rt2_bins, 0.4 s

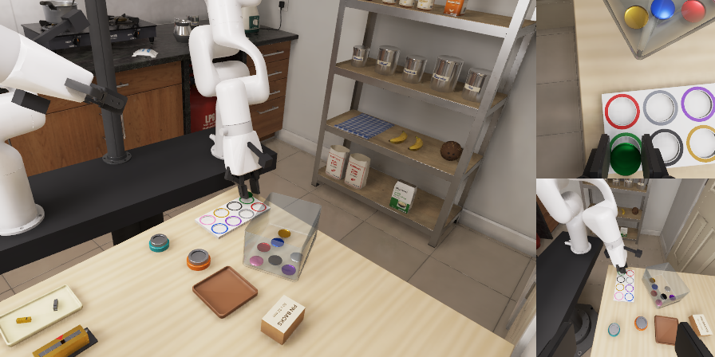R 394 -194 1144, -7 82 -56, 98 16 10, 89. L 358 172 812, 35 0 -94, 0 -100 0, 31. Camera 1045 -421 1399, -61 59 -52, 66 75 7

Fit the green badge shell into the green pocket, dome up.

0 128 128 128 128 128 128 0 128 128 126 128 128 128 174
